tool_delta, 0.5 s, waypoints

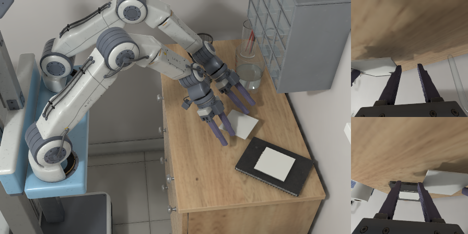R 162 1090 940, 50 79 -34, 55 2 84, 40. L 246 1089 1078, 65 65 -40, 53 -1 85, 39. Camera 1138, -1 73 69, 100 1 0

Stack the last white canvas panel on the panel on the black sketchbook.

R411459568498499499501 L428450585501499500501
